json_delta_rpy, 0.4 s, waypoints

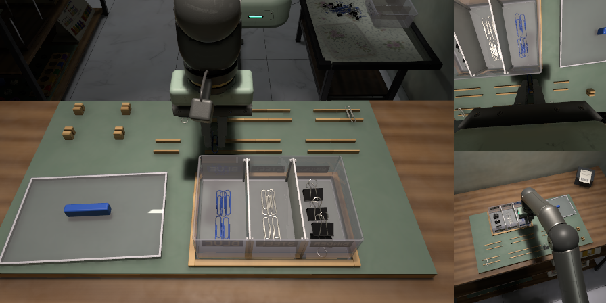R 654 18 111, -1 0 -100, 0 -100 0, 10. Camera 1021 41 519, -64 0 -77, 0 100 0

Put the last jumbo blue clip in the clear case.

{"arm": {"position": {"x": 90.1, "y": 12.6, "z": -15.2}, "rotation": {"roll": -0.1, "pitch": -0.9, "yaw": -0.1}, "grip": 0.00}}
